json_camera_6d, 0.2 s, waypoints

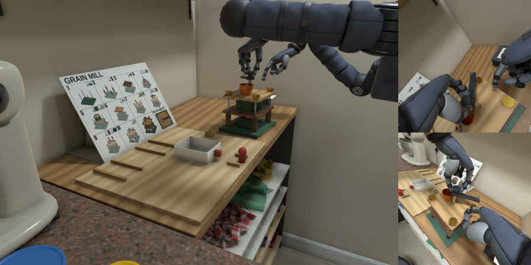R 332 -222 1185, -4 100 2, -99 -4 16, 0, tips 32 78 95, 29 109 122, 5 40 64, -10 37 59, -22 37 54. L 204 -240 1115, 1 94 35, 59 27 -76, 21, tips 15 -30 124, 24 -65 125, 7 -67 125, -10 -41 59, -21 -40 54. Camera 1308, -1 -94 -35
{"right": {"position": [0.332, -0.222, 1.185], "rotation": [-0.158, 0.011, -0.987, -0.987, -0.045, 0.157], "gripper": 0.000, "thumb": [0.032, 0.078, 0.095], "index": [0.029, 0.109, 0.122], "middle": [0.005, 0.040, 0.064], "ring": [-0.010, 0.037, 0.059], "little": [-0.022, 0.037, 0.054]}, "left": {"position": [0.204, -0.240, 1.115], "rotation": [0.809, -0.211, 0.548, 0.587, 0.275, -0.761], "gripper": 0.021, "thumb": [0.015, -0.030, 0.124], "index": [0.024, -0.065, 0.125], "middle": [0.007, -0.067, 0.125], "ring": [-0.010, -0.041, 0.059], "little": [-0.021, -0.040, 0.054]}}

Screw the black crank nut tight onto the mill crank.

{"right": {"position": [0.333, -0.222, 1.186], "rotation": [-0.158, 0.010, -0.987, -0.987, -0.045, 0.157], "gripper": 0.000, "thumb": [0.033, 0.078, 0.095], "index": [0.029, 0.110, 0.121], "middle": [0.005, 0.040, 0.064], "ring": [-0.010, 0.037, 0.059], "little": [-0.022, 0.037, 0.054]}, "left": {"position": [0.204, -0.241, 1.116], "rotation": [0.982, -0.073, 0.172, 0.187, 0.343, -0.921], "gripper": 0.006, "thumb": [0.017, -0.049, 0.118], "index": [0.022, -0.054, 0.122], "middle": [0.005, -0.056, 0.121], "ring": [-0.010, -0.041, 0.058], "little": [-0.021, -0.040, 0.053]}}
